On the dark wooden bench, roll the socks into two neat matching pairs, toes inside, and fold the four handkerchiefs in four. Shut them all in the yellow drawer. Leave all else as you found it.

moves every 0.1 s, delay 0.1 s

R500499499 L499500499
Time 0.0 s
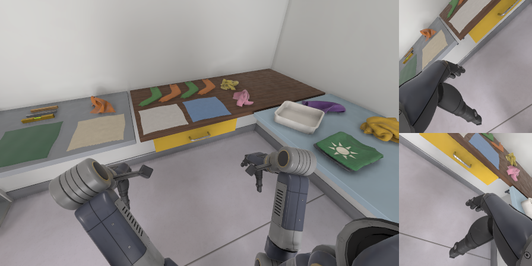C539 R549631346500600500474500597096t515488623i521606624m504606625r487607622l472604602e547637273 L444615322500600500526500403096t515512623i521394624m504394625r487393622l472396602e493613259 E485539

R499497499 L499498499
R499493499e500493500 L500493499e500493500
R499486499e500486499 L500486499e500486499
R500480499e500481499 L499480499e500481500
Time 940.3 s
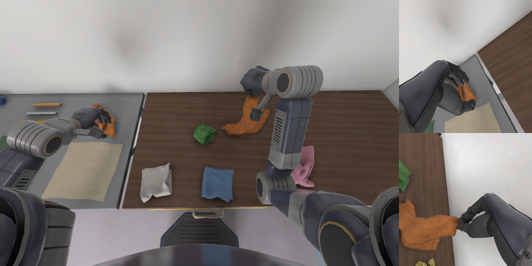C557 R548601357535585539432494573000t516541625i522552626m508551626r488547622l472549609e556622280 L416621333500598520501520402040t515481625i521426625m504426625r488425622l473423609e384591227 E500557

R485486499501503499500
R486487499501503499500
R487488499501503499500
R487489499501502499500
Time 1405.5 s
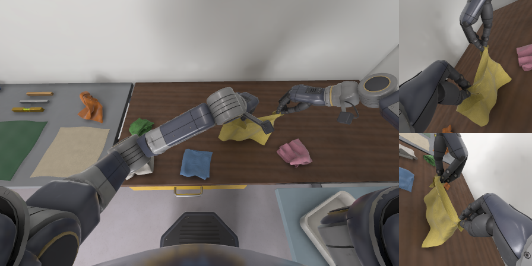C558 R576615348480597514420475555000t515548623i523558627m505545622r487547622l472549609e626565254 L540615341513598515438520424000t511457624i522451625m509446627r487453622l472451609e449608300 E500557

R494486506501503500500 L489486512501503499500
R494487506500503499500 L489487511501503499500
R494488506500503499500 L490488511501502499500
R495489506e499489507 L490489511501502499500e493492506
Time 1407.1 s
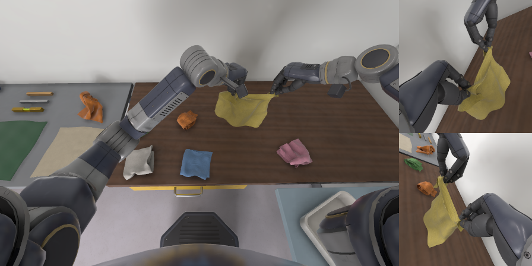C558 R568601356481597517426475563000t515548623i523559627m505545622r487547622l472549609e626555261 L531601356518597517431525432000t511457624i522451625m509446627r487453622l472451609e442600306 E500557

hold
hold
hold
hold
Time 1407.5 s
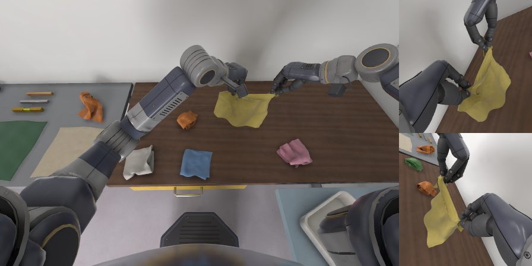C558 R568601356481597517426475563000t515548623i523559627m505545622r487547622l472549609e626555261 L531601356518597517431525432000t511457624i522451625m509446627r487453622l472451609e442600306 E500557

hold
hold
hold
hold
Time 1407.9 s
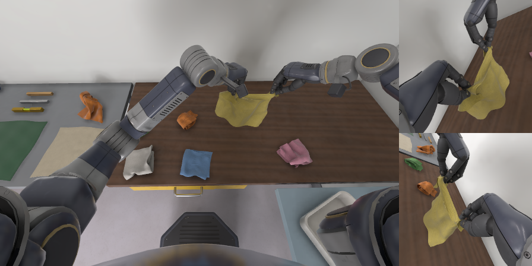C558 R568601356481597517426475563000t515548623i523559627m505545622r487547622l472549609e626555261 L531601356518597517431525432000t511457624i522451625m509446627r487453622l472451609e442600306 E500557

hold
hold
hold
hold
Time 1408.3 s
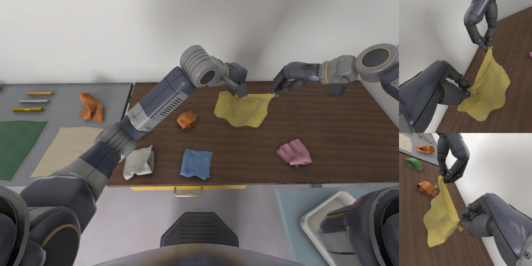C558 R568601356481597517426475563000t515548623i523559627m505545622r487547622l472549609e626555261 L531601356518597517431525432000t511457624i522451625m509446627r487453622l472451609e442600306 E500557

hold
hold
hold
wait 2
R501502505501500498500 L498501504501499501500
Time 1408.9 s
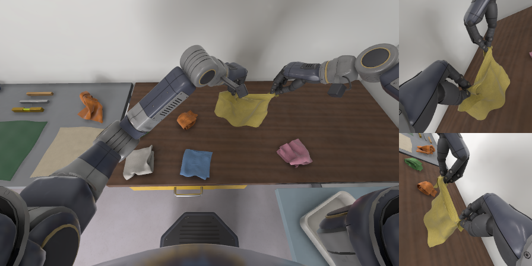C558 R568601356481597517426475563000t515548623i523559627m505545622r487547622l472549609e626555261 L531601356518597517431525432000t511457624i522451625m509446627r487453622l472451609e442600306 E500557

R501503510502500497500 L498503509502499502500
R501504511502500497500e497498511 L499504512502500503500
R501504511502500496500 L499503512502499503500
R501503510503500496500 L499503510502499503500
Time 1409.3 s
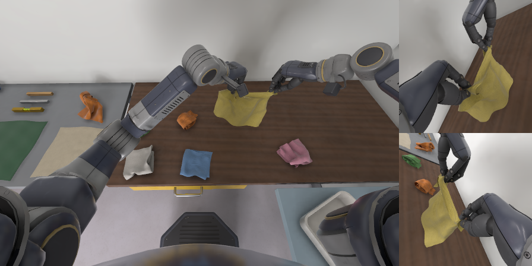C558 R568602360484597519426476562000t515548623i523559627m505545622r487547622l472549609e625554265 L532602360515597520430524432000t511457624i522451625m509446627r487453622l472451609e444599307 E500557

R500504509503500496500 L499504509502499504500
R501505509503500496500 L499505509503499504500
R501505509503499495500 L500505509503499504500
R500505508503499495500 L500505509503499504500m496516492
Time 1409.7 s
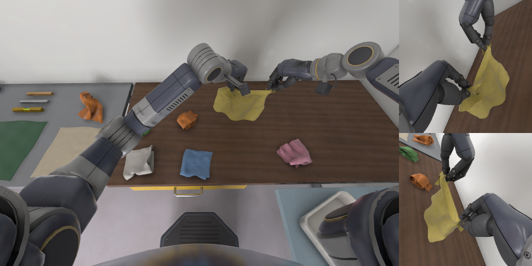C558 R568604365489597523424478561000t515548623i523559627m505545622r487547622l472549609e623554268 L532604364509597523430523432000t511457624i522451625m509445627r487453622l472451609e445597308 E500557

R500506507503500495500 L500505508503499504500
R500506505504500494500 L499506505503499504500
R500507503504499494500 L499507503503499505500
R500508500503499495500e499496502 L499508501503499504500
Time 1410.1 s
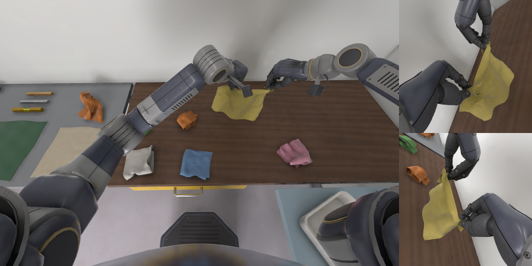C558 R568607368496596527422480559000t515548623i523559627m505545622r487547622l472549609e623554270 L532607368503596527429522433000t511457624i522451625m509445627r487453622l472451609e447596308 E500557

R500509498502500497500 L499509498502499503500
R501509494 L499510493
R501511489 L499511489
R501512484 L498511485e495508494
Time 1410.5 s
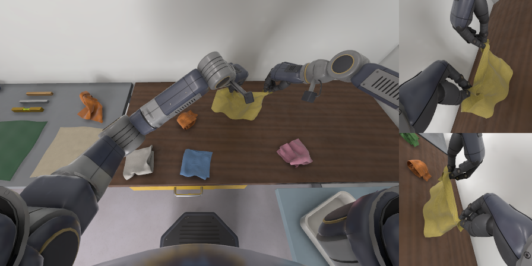C558 R568610367499596529421481559000t515548623i523559627m505545622r487547622l472549609e623553269 L532610366500596530429521433000t511457624i522450625m509445627r487453622l472451609e447598307 E500557

R501512482 L498512482e494509493
R501513481 L498513481e495511492
R501514480500500499500 L498514480
R501514481 L499514481
